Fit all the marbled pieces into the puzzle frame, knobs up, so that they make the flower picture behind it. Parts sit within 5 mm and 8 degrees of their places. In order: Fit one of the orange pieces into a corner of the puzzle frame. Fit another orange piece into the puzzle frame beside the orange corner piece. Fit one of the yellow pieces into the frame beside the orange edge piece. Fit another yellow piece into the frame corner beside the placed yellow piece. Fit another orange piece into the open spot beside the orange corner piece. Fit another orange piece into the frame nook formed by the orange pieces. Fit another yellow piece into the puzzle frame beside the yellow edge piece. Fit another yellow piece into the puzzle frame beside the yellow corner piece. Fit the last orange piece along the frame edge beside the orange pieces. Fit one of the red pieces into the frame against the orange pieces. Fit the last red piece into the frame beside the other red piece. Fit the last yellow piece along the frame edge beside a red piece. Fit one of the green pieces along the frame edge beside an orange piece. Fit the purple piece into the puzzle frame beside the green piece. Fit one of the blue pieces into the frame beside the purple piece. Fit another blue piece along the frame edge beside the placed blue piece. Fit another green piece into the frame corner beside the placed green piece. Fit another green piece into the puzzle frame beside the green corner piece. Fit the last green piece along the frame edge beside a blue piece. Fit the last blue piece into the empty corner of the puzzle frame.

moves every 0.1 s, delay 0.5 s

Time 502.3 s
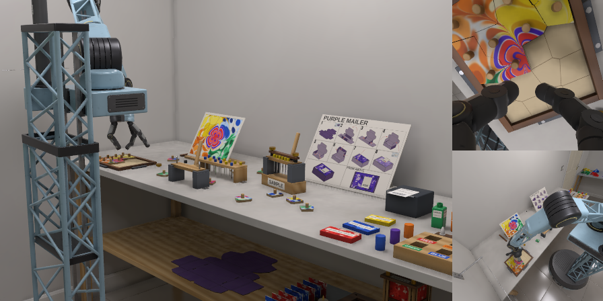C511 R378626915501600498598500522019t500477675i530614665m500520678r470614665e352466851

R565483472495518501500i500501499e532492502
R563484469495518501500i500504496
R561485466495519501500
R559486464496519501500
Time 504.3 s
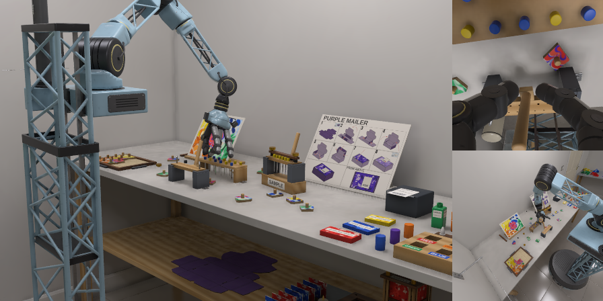C511 R479618836473595484551500414019t500477675i530625657m500520678r470624657e427461849

hold
hold
hold
R500501500
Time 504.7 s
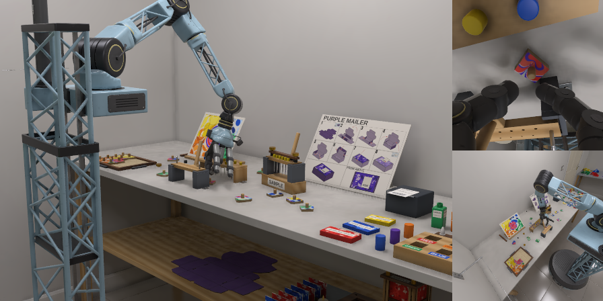C511 R481635822468594487540501408019t500477675i530625657m500520678r470624657e442472848

R500503498
R500505497
R500505497
R500505498
R500505499
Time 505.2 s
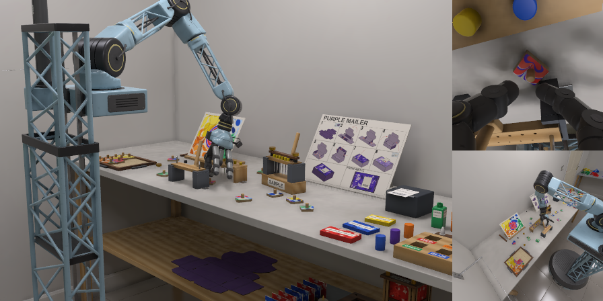C511 R481636822469594487540500408019t500477675i530625657m500520678r470624657e443473848

R500506500
R500506500e499508504
R500506500e498507504
R500505499e500506502
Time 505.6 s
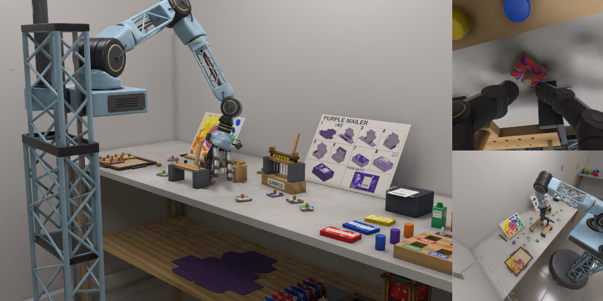C511 R481638821469594487540500408019t500477675i530625657m500520678r470624657e444474848

R500504500e502503500
Re501501500
hold
R500500500
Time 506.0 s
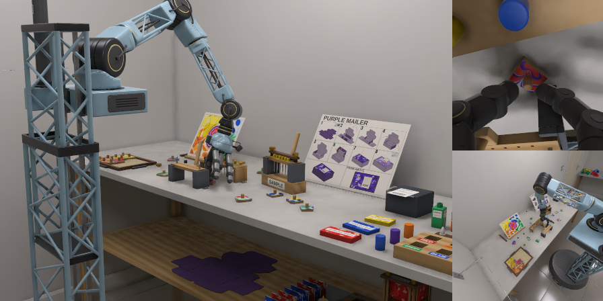C511 R481640821469594487540500408019t500477675i530625657m500520678r470624657e445477849

hold
hold
hold
hold
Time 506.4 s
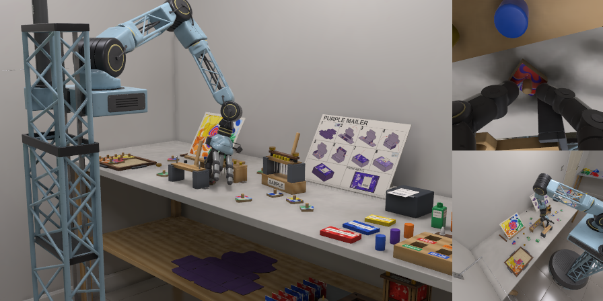C511 R481641821469594487540500408019t500477675i530625657m500520678r470624657e445478850

Rm500501500
Rt500502500m500497500
Rt500504500m500495500
hold
Rt500504500m500495500
Rt500499500m500495500
Rt500501500m500498499
Rt500503499i500497503m500494497r500497502
Rt500505498i500493506m500493496r500493506
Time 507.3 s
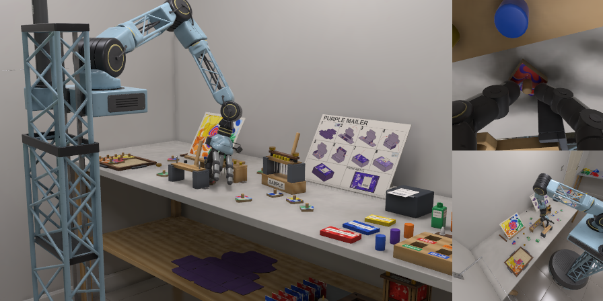C511 R481641821469594487540500408014t500480675i530625657m500517678r470624657e445478850

Rt500504499i500493506m500495498r500492506
Ri500492506r500492506
R500497500t500504499i500492506r500492506
R499491500i500492506r500492505
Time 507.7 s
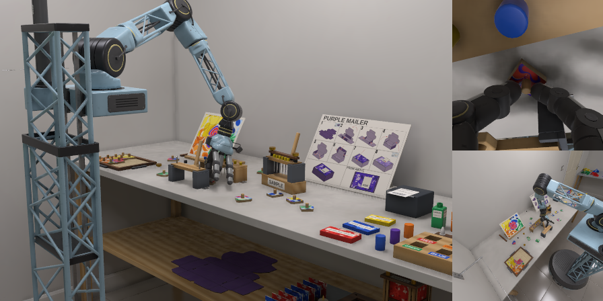C511 R481641821469594487540500408010t500480676i530625657m500514678r470624657e445478850

R498481503499498500500i500492505r500492505
R497467511499495500500i500493504m500494498r500492505
R494457523500490500500t500504499i500494504r500494504
R491451538500483500500t500505498i500493504m500493497r500493504e454468504
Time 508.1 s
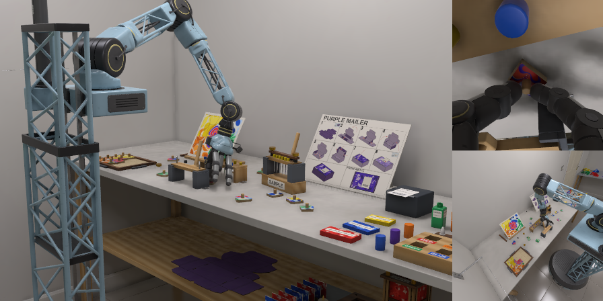C511 R481641821469594487540500408008t500481675i530616664m500513677r470615664e445478850

R485455551500476500500t500506498i500493504m500492497r500493504e445475508
R480465562499471500500m500491497r500493503
R474478565499467501500t500507498i500496502
R470490562499466501500i500497501m500490497r500497501
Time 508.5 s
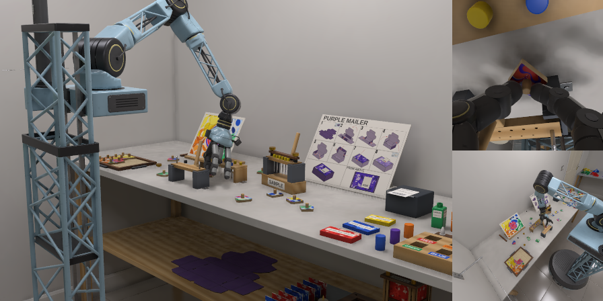C511 R480632824469594485544500410008t500482675i530606670m500513677r470605671e440472849

R464497556500466500500i500497501m500490496e452505511
R456500550500467500500
R449503543500467500500i500498501
R444509536500467500500
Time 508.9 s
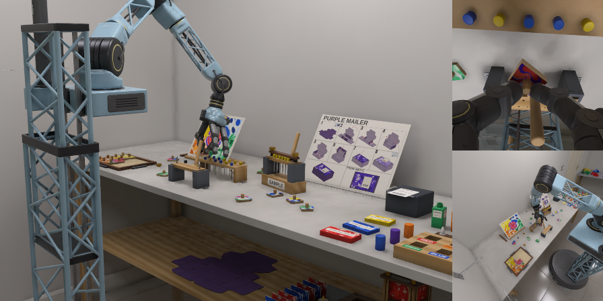C511 R474615844477594476572500430007t500482675i530599674m500513677r470597675e420461851

R440516529500467500500
R435522524501467500500e447508501
R437528519501470500500e450513501
R445535513501475500500e460520504
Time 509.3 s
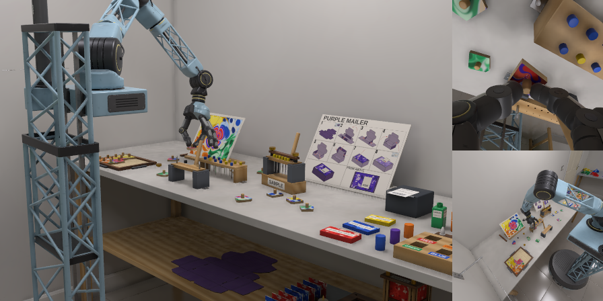C511 R459614866490594467596500471007t500482676i530596676m500512678r470595676e400462855

R459539509500482500500e472525507
R475540505500489501500e484527509
R488534502501494501500e494525509
R496523500e500516506
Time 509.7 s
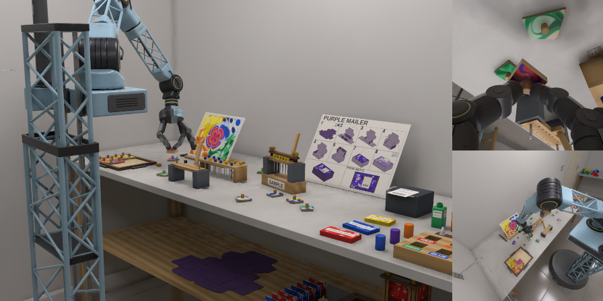C511 R434621878506594466598500517007t500482676i530595676m500512677r470595676e380463856

R499513500501500500500e502509504
R500506500e503504502
hold
R501502500
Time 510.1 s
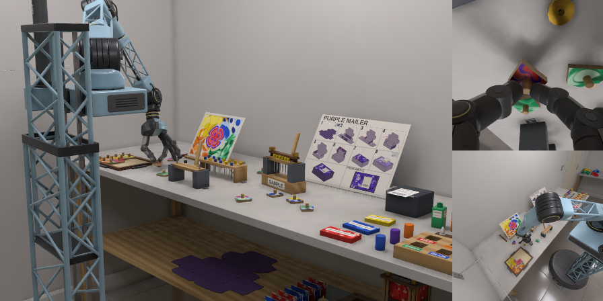C511 R420637881513594467592501540007t500482676i530595676m500512677r470595676e367473858

hold
hold
Rt500504499m500494498
Rt500501500m500499500
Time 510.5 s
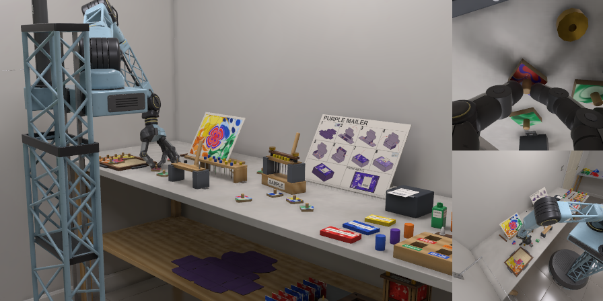C511 R419642881514594468591501541007t500482675i530595676m500513678r470595676e366478860

Rt500499500m500501500
hold
R500501500t500498500m500501500
R500499500t500498500m500501500
R500495500t500494501m500505500
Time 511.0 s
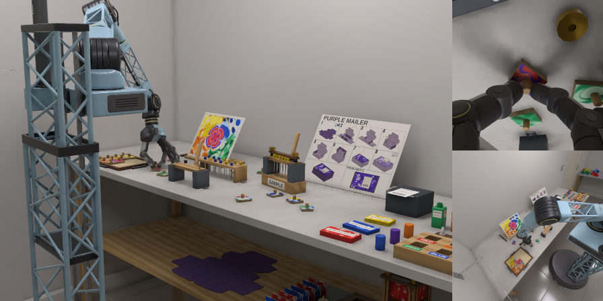C511 R419642881513594468591501541007t500482675i530595676m500513678r470595676e367478860

R500489499t500489501i500515492m500511500r500514493
R500480499500503500500i500517491m500511500r500517491
R501475499501506501500t500494500i500516490r500516490
R501479500504513502500t500498500i500515489m500503500r500515489
R502487499506520502500i500513490r500512491
R502494498509529502500i500510492
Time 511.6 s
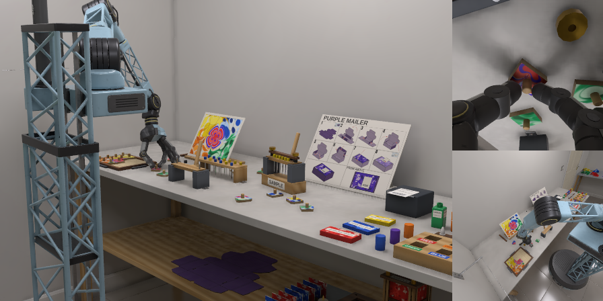C511 R419641881513594468591501541012t500480675i530595676m500516678r470595676e367477860

R501498498512535501500r500505496
R501499497513539499500e521481493
R501499497513540498500i500501499
R500499497512536497500
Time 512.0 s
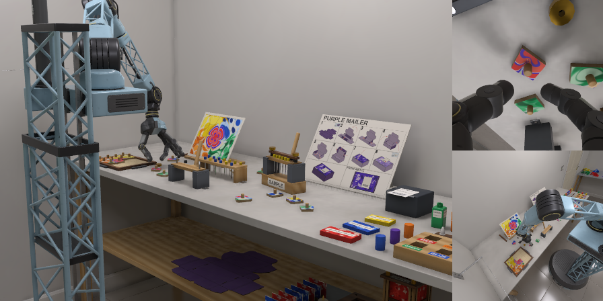C511 R419633881510595470595501532031t500471676i530614665m500526678r470615665e369470857

R501500497510530496500
R500504498506521496500
R499509499504514497500
R499511500502507499500
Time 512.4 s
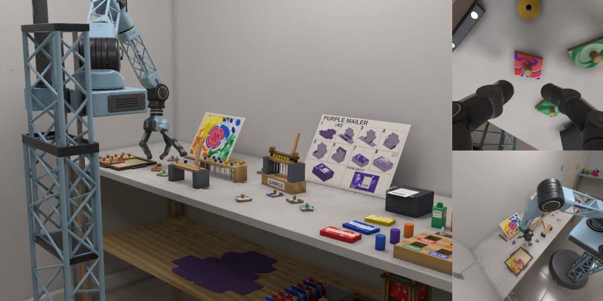C511 R419632880499598481600500494032t500471676i530624658m500526678r470623658e377462855

R501510499
R500506500e501505503
hold
hold
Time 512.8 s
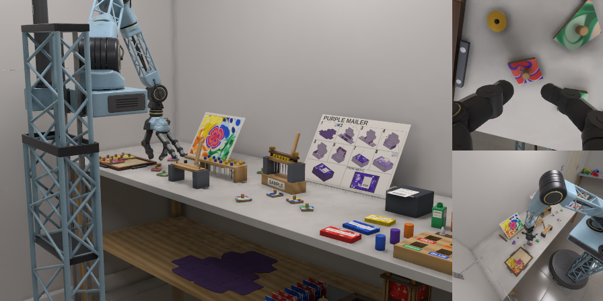C511 R419632880499600498584500446032t500471676i530624657m500526678r470624657e382457852

hold
hold
hold
R500503500t500504500m500497500
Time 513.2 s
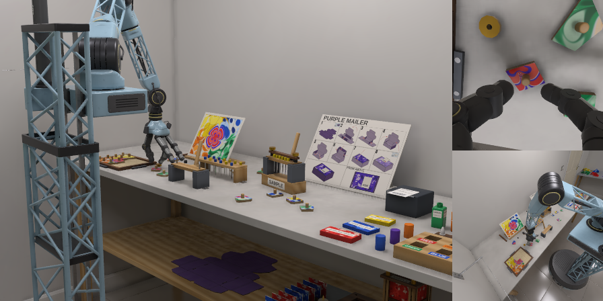C511 R419636880500600499580500441032t500471676i530624657m500526678r470624657e384459854

R500506500t500506500m500495500
R499511500
R499513500t500506500m500495500
R500511500t500506500m500495500
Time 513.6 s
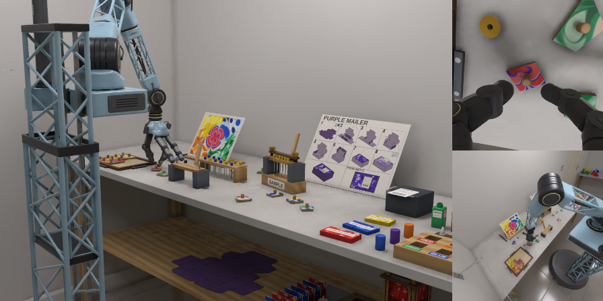C511 R419636880500600499581500441032t500471676i530624657m500526678r470624657e383460854

R501508500t500506500m500495500
Rt500506500m500495500
R500501499t500506500m500495500
Rt500505500m500495500
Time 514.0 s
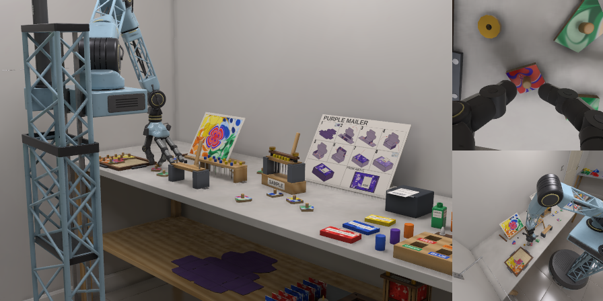C511 R419638880500600499581500441025t500475676i530624657m500523678r470624657e384461855

Rt500501499m500497498
Rt500504498i500496504m500492497r500496503
R500500499t500507497i500493506m500488495r500493506
R500494500t500507497i500493506r500492506
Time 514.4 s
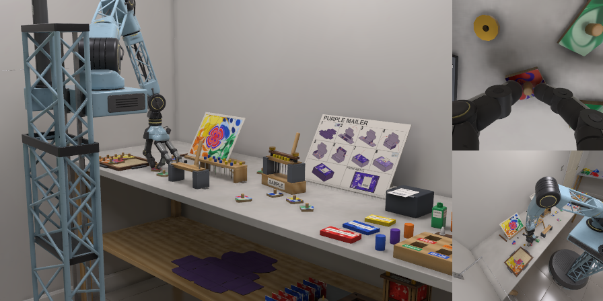C511 R419642880500600499581500441011t500482676i530624657m500517678r470624657e386464856

R499487500t500508497i500492506m500488495r500492506
R497477504500494500500i500492506r500492506
R493472507500487500500i500492506r500492505
R487476515500477500500i500492505r500492505
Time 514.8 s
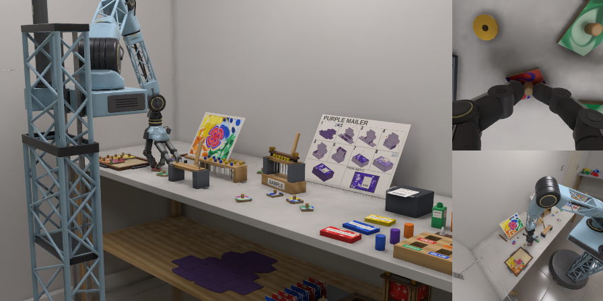C511 R419642880500600500581500441008t500484676i530623659m500515678r470622659e386464856

R480487520500467499500i500492505r500492505
R475496527500457500500i500493504r500492505e486502500
R472499530500452500500i500493504r500492505e489504502
R471500531500449500500r500493504e493505502
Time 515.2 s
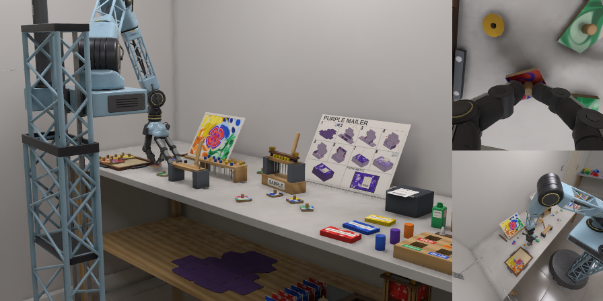C511 R418635881500600500584500445007t500484676i530613666m500515678r470612667e384460854

R470500532501449500500i500495502e496505502
R470500532500449500500e498506503
R470499532500449500500i500497501e499506504
R471499532500449500500i500497501r500499500e500507504
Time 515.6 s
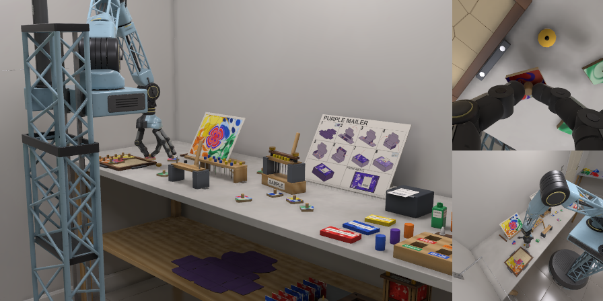C511 R409630890500600499600500492007t500484676i530604672m500515678r470602673e378456852

R471500532501449501500e502509505
R471500531501449501500e504510505
R472499530500451501500r500499500e506510506
R476499526500458500500
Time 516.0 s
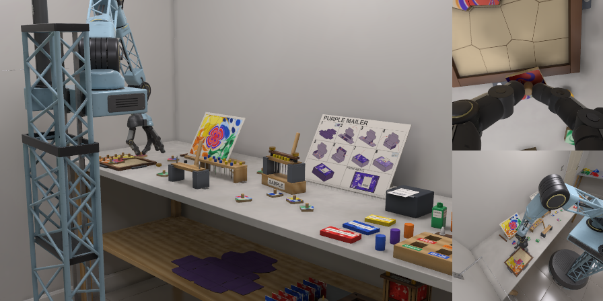C511 R397631903500600499580500560007t500484676i530598675m500515678r470597676e375459853

R482501521501467500500
R488508513501478500500
R493514508500487500500
R496516503500494501500
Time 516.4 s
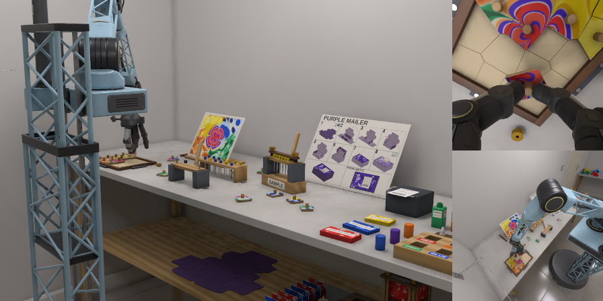C511 R385631915500600500519500598007t500484676i530595676m500515678r470596676e375462855

R499513501
R501507499
R501503499501501500500
hold
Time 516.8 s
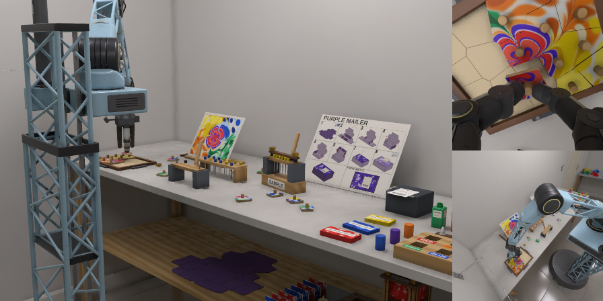C511 R378631923500600500479500598007t500484676i530595676m500515678r470595676e377467857

hold
hold
hold
hold
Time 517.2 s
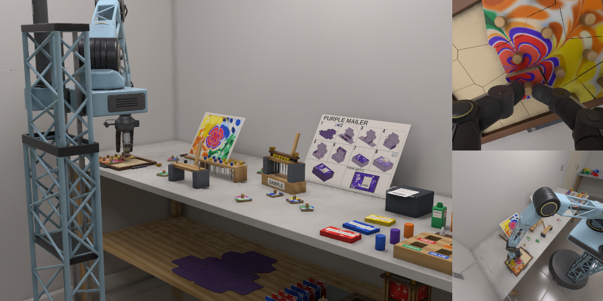C511 R378637924500600499473500596007t500484676i530595676m500515678r470595676e378472859

R501500500500498500500
R501502500500497500500
R501504500
R500505500500499500500
R499505500
R499505499
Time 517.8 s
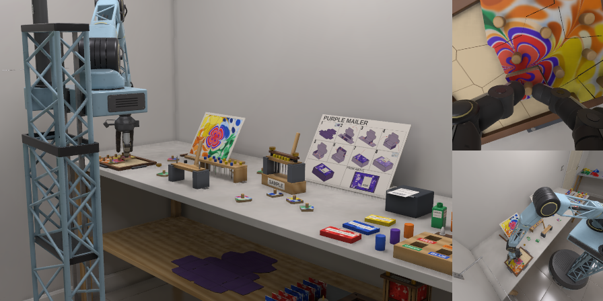C511 R377637924500600500474500597007t500484676i530595676m500515678r470595676e378471859

R499505499
R499504499
hold
hold
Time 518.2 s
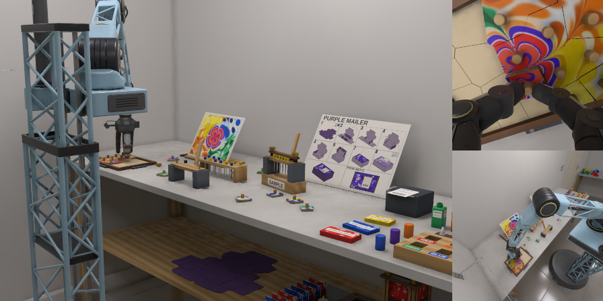C511 R378639924500600500471500596007t500484676i530595676m500515678r470595676e378473860

hold
R500501499t500504499m500494498
R500502499t500499500m500499500
R500501500m500501500
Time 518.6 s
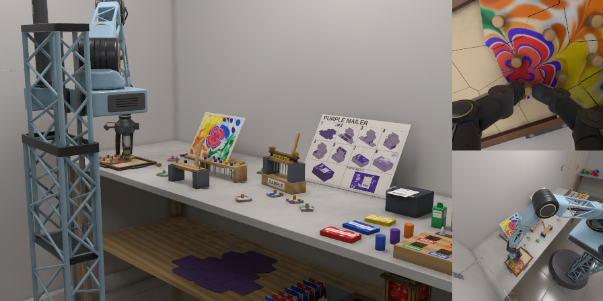C511 R377640924500600500471500596006t500485676i530595676m500515678r470595676e378474860

hold
R500500500t500499500m500501500
R500498499t500498500
R500492499t500494500i500502499m500505499r500502499
R502484499t500490500i500514492m500508499r500515492
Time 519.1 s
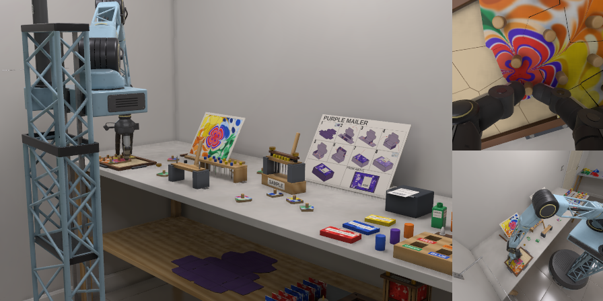C511 R377640923500600500471500596007t500485676i530595676m500515678r470595676e378474860

R507471494500502500500t500490500i500517491m500509500r500517491
R514462488500505500500i500516490r500516490
R524461477500510500500t500496500i500513491r500515489
R534468468499513500500i500512491r500513490
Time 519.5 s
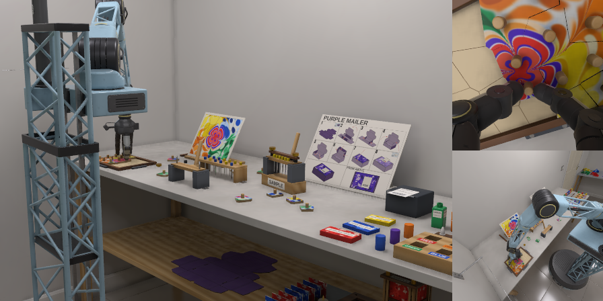C511 R377640923500600500471500596011t500482676i530595676m500517678r470595676e378474860

R544473459499517500500i500508494
R551475454499519500500i500506496
R554476449499520500500e525465476
R555477448499521500500r500501499e526468476
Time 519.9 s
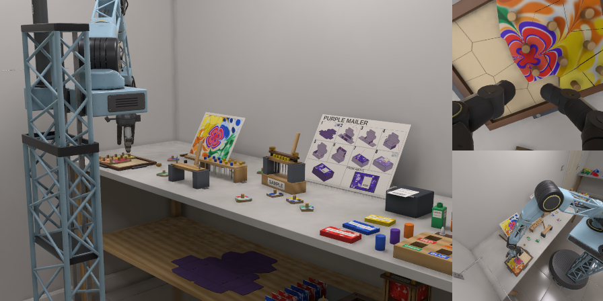C511 R381628920500600501475499597030t500473676i530613666m500526678r470613666e380465856

R555479449499521500500e528470475
R554479449499521500500e529473475
R555481449499521500500e529475474
R555482449499520500500e529477474
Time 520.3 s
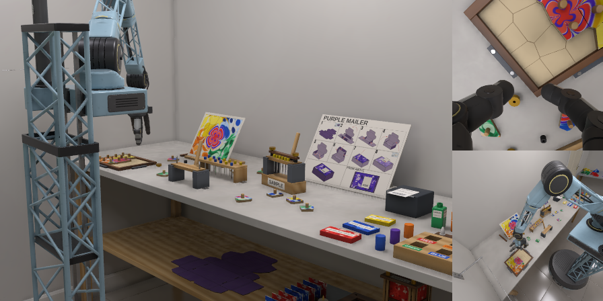C511 R399617904500600500499500600032t500472676i530623658m500527678r470624658e388449848

R555483449499520500500
R555484450499521500500
R554485449499521500500
R554486449499520500500
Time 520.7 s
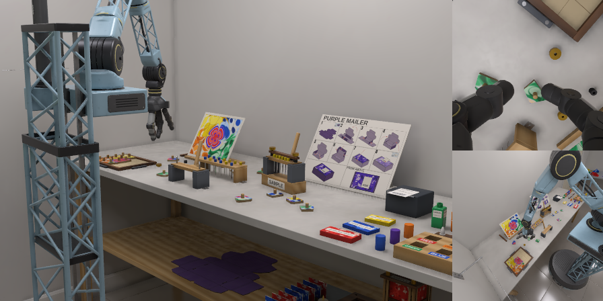C511 R421608883500600500529500596032t500471676i530624657m500527678r470624657e400436837

R555487449499520500500
R555489449500521500500
R554492449500521499500
R554494449499520499500
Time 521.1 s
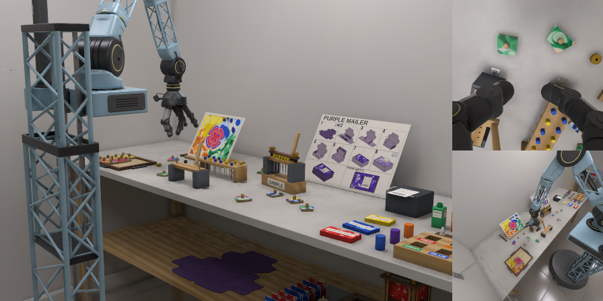C511 R443601863500600500555500583032t500471676i530624657m500527678r470624657e413427826

R555497449499520500500e527501483
R555499449499520500500e530504484
R555500449499521500500e531505483
R554499449500521499500e531506483
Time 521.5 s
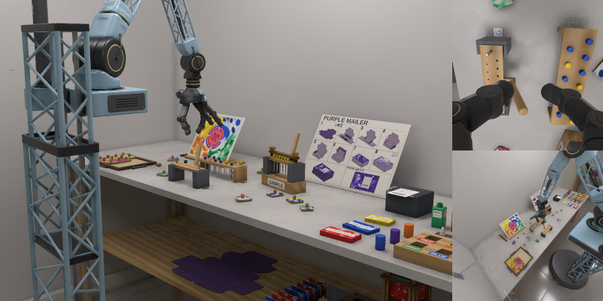C511 R466596842499600501577500564032t500471676i530624657m500527678r470624657e426422815

R554500449500521499500e531508483
R554500449500520499500e531509484
R554501449499520500500e531512485
R554501449499520500500e531514485
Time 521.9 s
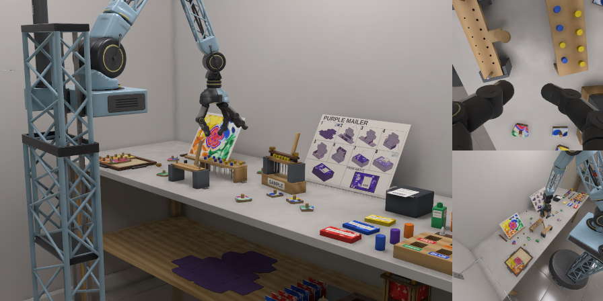C511 R488595822500600500592500539032t500471676i530624657m500527678r470624657e439422806

R554505449500521499500e534518486
R554509449500521499500
R554517448500521499500
R554525449500520499500
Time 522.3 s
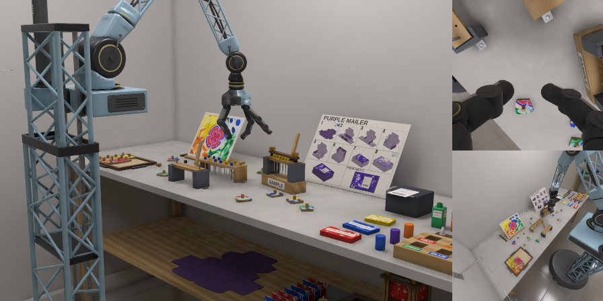C511 R510595801500600500599500511032t500471676i530624657m500527678r470624657e452424799

R552535451500519499500
R548542455500518499500
R539549464500515499500
R530552472500511499500
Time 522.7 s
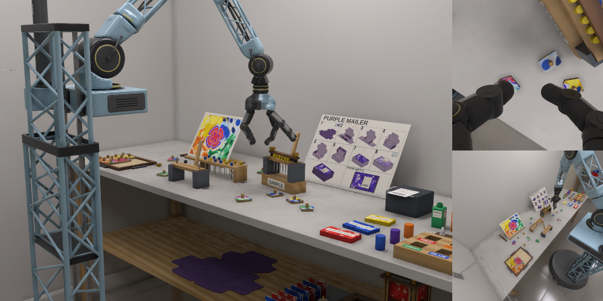C511 R532598781499600500598501481032t500471676i530624657m500527678r470624657e466432793

R518550484500507499500
R509544492e520535496
R503532499500501498500e512524500
R500520500e507514499
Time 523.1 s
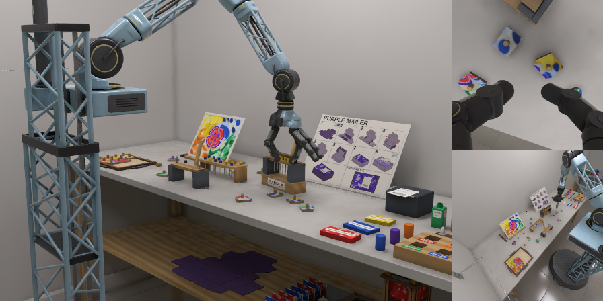C511 R553612761499600500590501456032t500471676i530624657m500527678r470624657e485448786

R500509501e503505498
Re501501499
hold
hold
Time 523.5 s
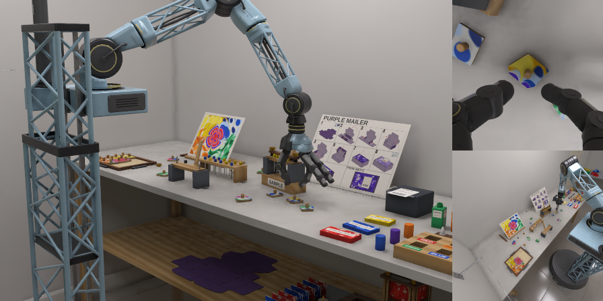C511 R560632755499600500586501448032t500471676i530624657m500527678r470624657e498467782

hold
R499502500t500503500m500497500
R499505499t500505500m500495500
R499511499
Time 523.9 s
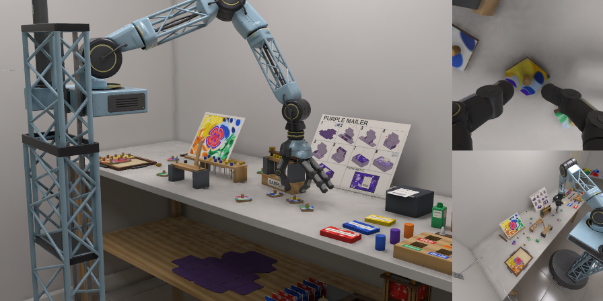C511 R560635755500600500585500448032t500471676i530624657m500527678r470624657e500470782

R500515499t500505500m500495500
R500514500t500505500m500495500
R499509501t500505500m500495500
R499504501t500505500m500495500
Rt500505500m500495500
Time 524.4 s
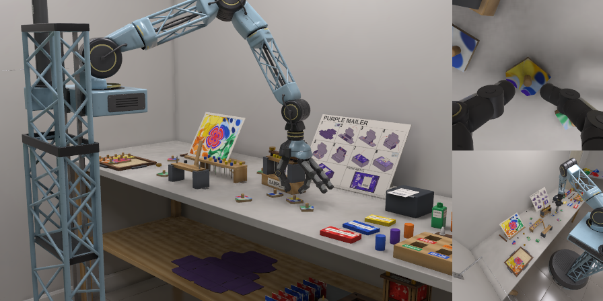C511 R559636755500600500585500448029t500473676i530624657m500525678r470624657e500471782

Rt500505500m500495500
Rt500502500m500495500
Rt500502499m500496498r500499501
R500498500t500505498i500495504m500492496r500495505
